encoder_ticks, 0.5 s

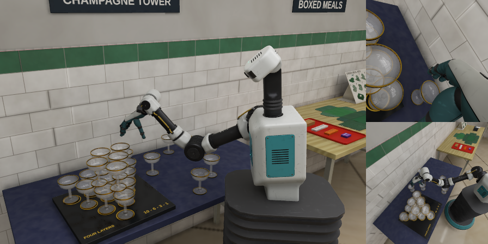R joints 58 14 87 7 -102 7, 631 -347 249, 0 0 -100, 98 -21 0, 96, tips 15 -13 123, 21 106 124, 3 106 125, -12 107 122, -28 102 104. Torso joints 261. Base. Camera 234 1061 825, 10 -94 -33, -99 -10 0
2705,2213,3040,2123,887,2131,96,15,-13,123,21,106,124,3,106,125,-12,107,122,-28,102,104,261,0,0,2048

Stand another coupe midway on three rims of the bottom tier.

2612,2429,3057,2344,960,2138,96,15,-13,123,21,107,124,3,106,125,-12,107,122,-28,105,102,261,0,0,2048
